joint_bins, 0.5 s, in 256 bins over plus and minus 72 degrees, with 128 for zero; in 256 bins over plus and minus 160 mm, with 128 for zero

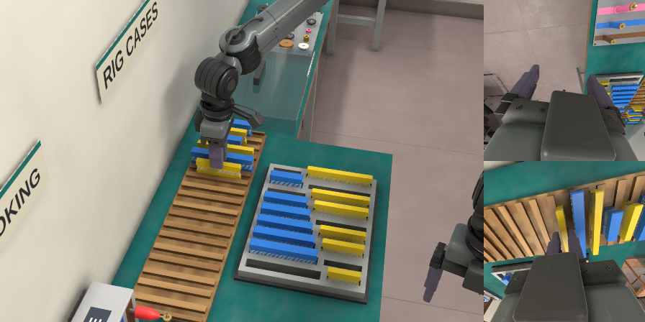R joints -32 -9 28 101 -19 -68 63, 170 -356 57, 0 0 -100, -96 -27 0, 18. L joints 3 0 -5 99 -1 -102 6, 449 209 228, 0 0 -100, 0 -100 0, 94. Torso joints 685. Base. Camera 1081 187 953, -67 -36 -65, -48 88 1

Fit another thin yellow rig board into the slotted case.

129 130 126 123 130 132 127 0 128 128 128 128 128 128 128 255 128 128 128 128
